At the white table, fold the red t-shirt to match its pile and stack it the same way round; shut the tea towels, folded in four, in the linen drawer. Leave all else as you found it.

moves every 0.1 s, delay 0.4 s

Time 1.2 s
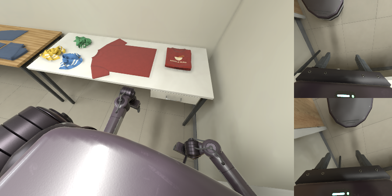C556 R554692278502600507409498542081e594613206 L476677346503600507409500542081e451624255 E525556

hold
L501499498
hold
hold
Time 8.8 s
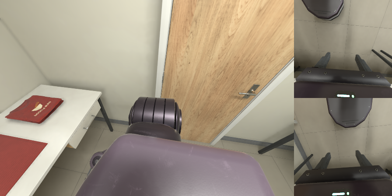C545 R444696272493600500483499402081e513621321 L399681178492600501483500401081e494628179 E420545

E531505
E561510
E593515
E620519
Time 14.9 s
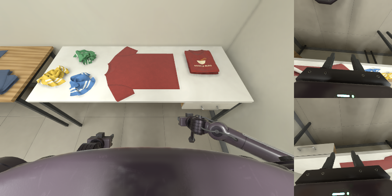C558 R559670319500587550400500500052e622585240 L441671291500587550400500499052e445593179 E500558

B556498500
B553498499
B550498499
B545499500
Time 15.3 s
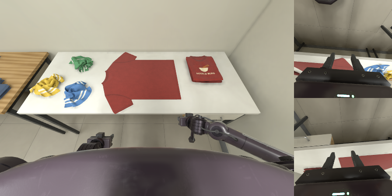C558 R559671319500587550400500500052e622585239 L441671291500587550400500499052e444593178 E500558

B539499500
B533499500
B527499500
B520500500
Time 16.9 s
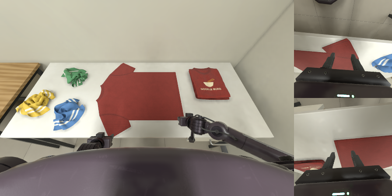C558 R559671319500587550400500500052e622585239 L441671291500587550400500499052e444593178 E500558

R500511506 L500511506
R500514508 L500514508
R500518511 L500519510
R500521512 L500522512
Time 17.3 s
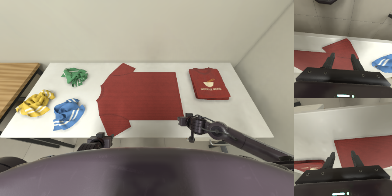C558 R559671319500587550400500500052e622586240 L441671292500587550400500499052e444594179 E500558

R501522513 L500523512
R501521513 L501522512
R501519511 L501519511500501500500
R501515509 L500515508
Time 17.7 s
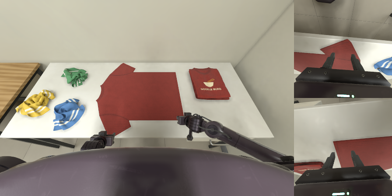C558 R560678323500587550400500500052e619591240 L441678295500587550400500500052e444599183 E500558

R500511506 L500511505
R499508503 L500508503
R500503501 L500504502
R500500500 L500501500
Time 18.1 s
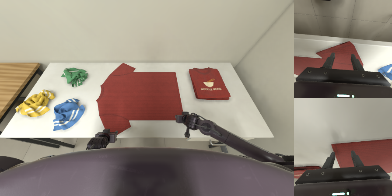C558 R560687329500587550400500500052e614597242 L442687301500587550400500500052e444606190 E500558

hold
hold
hold
hold
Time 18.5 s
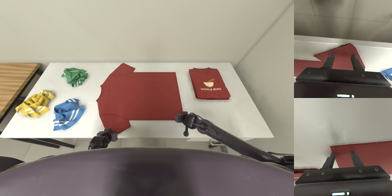C558 R561691331500587550400500500052e612599244 L442691303500587550400500500052e444608192 E500558

L499499499
hold
hold
R499501499 L499501499
R499502499 L499503499
L499502499
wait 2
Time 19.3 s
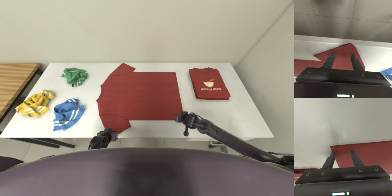C558 R561691331500587550400500500052e612599244 L442691303500587550400500500052e444608192 E500558

R500501499 L499501499
R500502499 L499502499
L500502499
hold
hold
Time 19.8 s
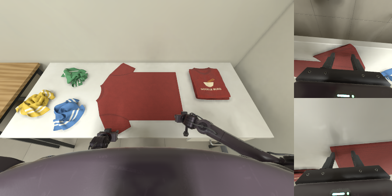C558 R561692331500587550400500500052e611600244 L442692303500587550400500500052e444608192 E500558

hold
R500501499 L499501499
R500502499 L499502499
R499501500
R499500500500500500497 L500500500500500500497
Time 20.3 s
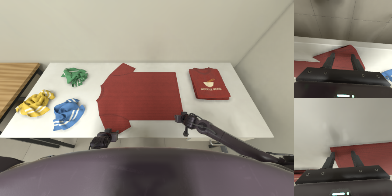C558 R561693331500587550400500500052e611600244 L442693303500587550400500500052e444608193 E500558

L500500500500500500496
L499500499501500500508
hold
hold
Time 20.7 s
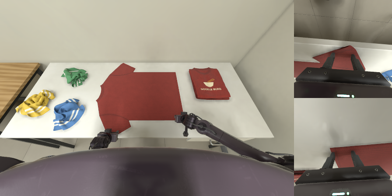C558 R561693331500587550400500500052e611600244 L442693303500587550400500500052e444608193 E500558

hold
hold
hold
hold
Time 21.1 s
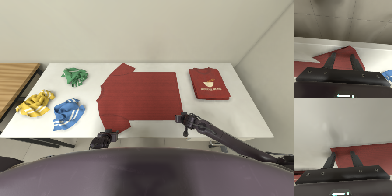C558 R561694331500587550400500500049e611600244 L442694303500586550400500500048e443608193 E500558

R500501499 L500501499
R499502499 L500502499
R499501499
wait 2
R499501499500500500497 L499501499499500500496
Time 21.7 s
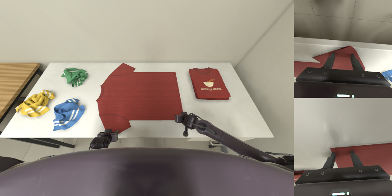C558 R561694331500587550400500500049e611601244 L442694303500586550400500500050e444608193 E500558

hold
hold
L500501499
hold
hold
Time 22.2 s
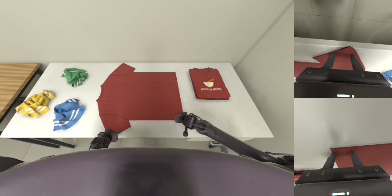C558 R561694332500587550400500500049e611601244 L442694303500586550400500500050e444609193 E500558

hold
hold
hold
hold
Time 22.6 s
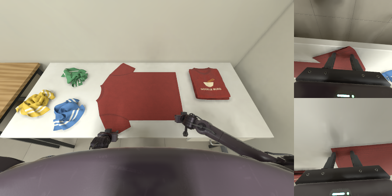C558 R561694332500586550400500500046e610601244 L442694303500587550400500500046e444609193 E500558

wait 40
R499501499500500500496 L499501499500500500495
R498501499
R497501499500500500490 L499501499500500500490
R497501499500500500490
R497501498500500500492 L499501499500500500497
R497501498
R497501498500500500496 L499501499500500500496
R496501498
R496501498499500500496 L499501498500500500495
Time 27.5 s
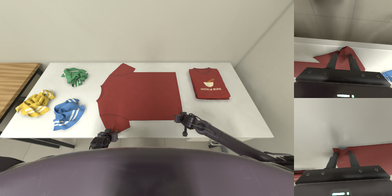C558 R560694332500586550400500500032e610601244 L442694303500586550400500500033e443609193 E500558

R496501499
R497501499500500500496 L499501499500500500496
R497501498
R497501498500500500496 L500501498499500500496
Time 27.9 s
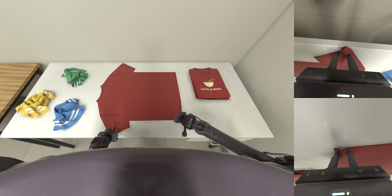C558 R559694332500586551400500500025e610601244 L442694303500586550400500500025e443609193 E500558

R497501498
R497501498500500500495 L499501499500500500496
R496501498
R496501498499500501497 L499501498500500500496
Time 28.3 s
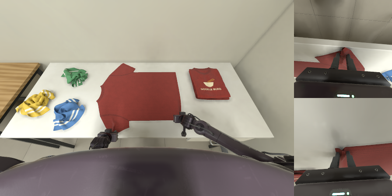C558 R558694332501586551400500500017e609602244 L442694303500586550400500500017e443609193 E500558

R497501499
R497501499500500500497 L499501499500500500497
R497501499
R496501498500499500495
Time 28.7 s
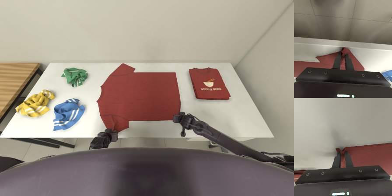C558 R557694332501586551400500501010e609602244 L442694303500586550400500501008e443609193 E500558

hold
R496501499
L499501499499500500490
R497501499
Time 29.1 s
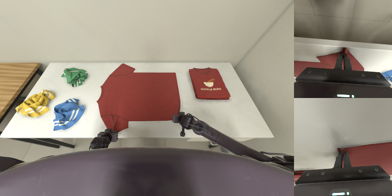C558 R557694332500586550400500501003e608603245 L442694303500586551400500501005e443608193 E500558

hold
hold
hold
R498500499 L499499499
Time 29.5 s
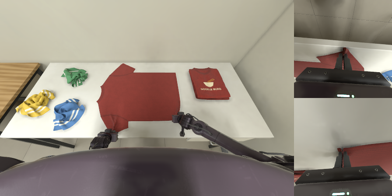C558 R556694332500586550400500500003e608603245 L442694303500587550400500500004e443609193 E500558

R498498499 L499497499
R498495500 L499493500
R499492501 L500490500
R500490501 L500487501
R500489501e504496503 L500486501
R500489502 L499487501
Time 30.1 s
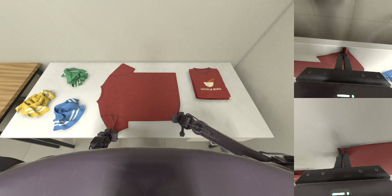C558 R556694332500586550400500500003e608603245 L442693303500587550400500500004e443609193 E500558

R500491502 L499489501
R499493502 L499492500
R499495501 L499494500
hold
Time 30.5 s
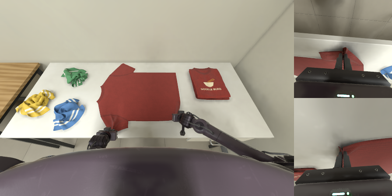C558 R555690332500586550400500500003e610602245 L442688304500587550400500501004e443608192 E500558

hold
hold
R500499500 L500496501
R499498501499500500500 L500492504
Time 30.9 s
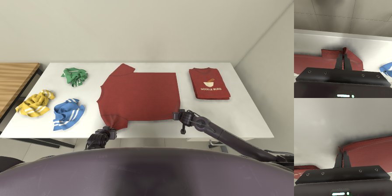C558 R555687333500586550400500500003e610601245 L442684304500587550400500501004e443607191 E500558

R499496503498500500500 L499489506499500500500
R500495504497500500500 L499486508
R500495505497500500500 L499482511498500500500
R499495506497500500500 L500480514498500500500
R499494507497500500500 L500480516498500500500
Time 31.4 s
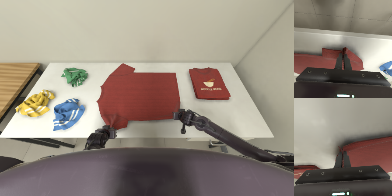C558 R555686334500587550400500500003e610601245 L442683305500587550400500500004e443607192 E500558

R499493508497501500500 L500481517497500500500
R500494507497500500500 L499482518497500500500
R500495507497500500500 L499483520498500500500
R500495507 L499485521498500500500
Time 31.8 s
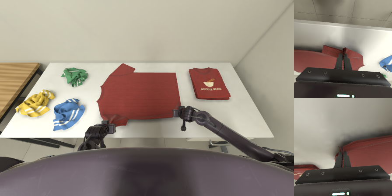C558 R555685336500589546400500500003e608602247 L442675310500588547400500500004e443610195 E500558

R499494508498500500500 L500487521497500500500
R499495508498500500500 L500488522
R499496508498500500500 L500489523498500500500
R499496508498500500500 L499490523498500500500
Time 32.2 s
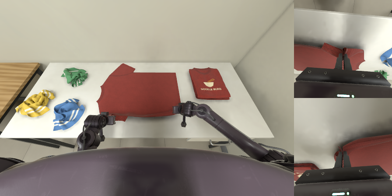C558 R556682340500591542400500500003e606605250 L442667319500590544400500500004e444616204 E500558

R500497508498500500500 L499491523498500500500
R500497509498500500500 L500492524498500500500
R500498509498500499500 L500493524498500500500
R500497509498500500500 L499494524498500500500
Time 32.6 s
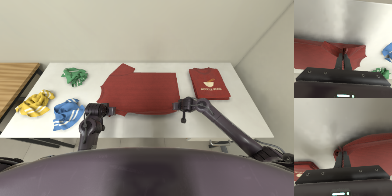C558 R555680344500592539400500500003e602606253 L442662329500592540400500500004e445621216 E500558

R500498508498500500500 L499495525498500500500
R499498509498500500500 L500497525498500500500
R499498509498500500500 L500498525498500500500
R500499509498500500500 L499499525498500500500
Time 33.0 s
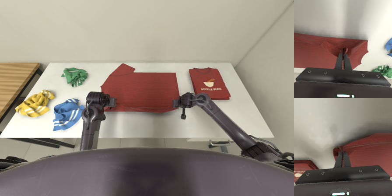C558 R555679348500593536400500500003e599608257 L442659339500593537400500500004e445624230 E500558

R500500508498500500500 L499500525498500500500
R500499509498500500500 L500501524498500500500
R499500508498500500500 L500502524498500500500
R500500509498500500500 L500503524498500500500
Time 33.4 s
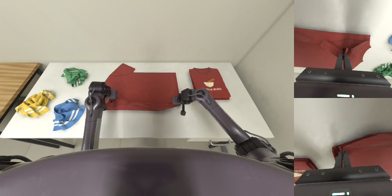C558 R555679352500594533400500500003e596609261 L442658351500594534400500500004e444624243 E500558

R499501508498500500500 L500504524498500500500
R500500507498500500500 L500505521498500500500
R500500505 L499504516
R500500503499500500500 L499503511499500500500
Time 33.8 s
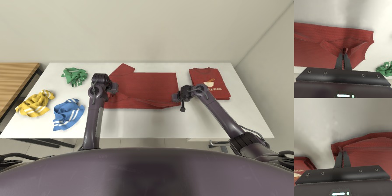C558 R556679356500596530400500500003e592609266 L442659362500595530400500500004e444622256 E500558

R499500502 L500502507
L500500503
hold
hold
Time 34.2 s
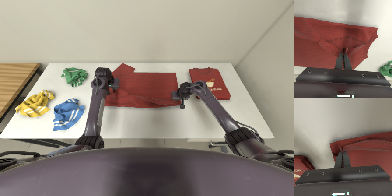C558 R556680359500596527400500500003e589608269 L442661372500596527400500500004e443618266 E500558

hold
hold
hold
hold
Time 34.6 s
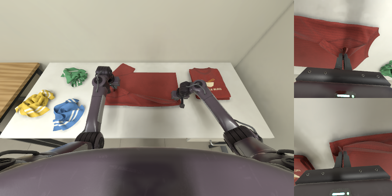C558 R555680360500596526400500500003e589608271 L442662374500597526400500500004e443617269 E500558

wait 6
R500499498
L500499498 B501500500
R500499497 L500499497 B502500500
R500499496 L500500496 B503500500
R500499495 L499500495 B504500500
R500499494 L499499494 B505500500
R500499493 L500499493 B506500500
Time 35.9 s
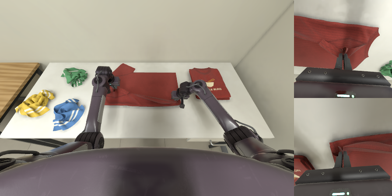C558 R556680360500596526400500500003e589608271 L442662374500597526400500500004e443617269 E500558

R500499492 L500499492 B507500500
R499500491 L500500491 B507500500
R499500491e503499498 L499499491 B508500500
R499499490 L499499490 B509500500
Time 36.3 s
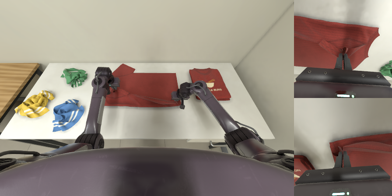C558 R556680359500596526400500500003e589609269 L442662372500597526400500500004e443618267 E500558

R500499489 L499499489 B510500500
R500499488 L500500488 B511500500
R500499487 L500499487 B512500500
R499500487 L500500486 B513500499
